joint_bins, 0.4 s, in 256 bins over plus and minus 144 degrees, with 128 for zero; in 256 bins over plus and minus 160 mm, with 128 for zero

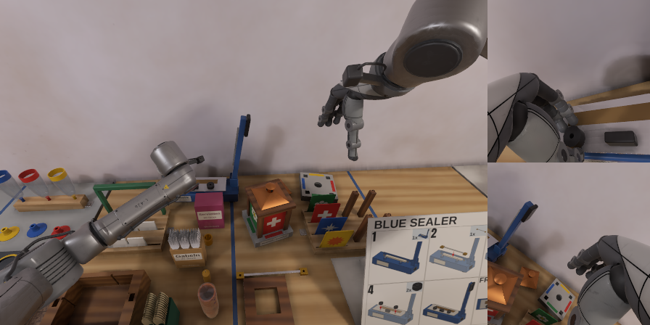R joints 68 75 -31 123 -103 97 -121, 508 -237 410, 0 0 -100, 100 0 0, 104, tips 9 -10 133, 25 112 135, 7 113 135, -11 113 131. L joints 44 28 -47 90 15 -90 75, 728 176 84, -1 1 -100, -91 -41 0, 30, tips 15 -28 134, 26 -74 135, 6 -74 135, -11 -43 68. Torso joints 761. Base. Head -6 40. Camera 140 -9 669, 76 -7 -65, -10 -100 0

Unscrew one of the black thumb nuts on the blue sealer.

128 128 128 128 128 128 128 255 128 128 128 128 128 128 128 128 128 128 128 128 130 139 126 130 152 152 90 76 128 128 128 128 128 128 128 127 128 128 128 129 128 128 128 128 128 128
